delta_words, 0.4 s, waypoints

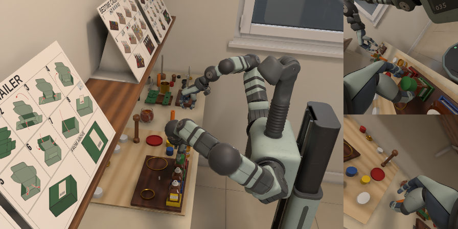R 116 796 1440, 0 100 -1, -96 0 26, 15, tips 13 20 104, 13 58 105, 5 37 62, -8 34 55. L 84 846 1132, -1 100 0, -26 0 -97, 49, tips 13 -9 104, 20 -70 106, 5 -70 105, -8 -34 55. Base. Camera 977, 3 51 86, 100 -6 0

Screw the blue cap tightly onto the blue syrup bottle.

R right 0 open 1t500500500i500500500m500500500r500500500 L left 15 up 22 away 32 ccw 16 open 2t500501500i500499500m500499500r500500500 B500500500
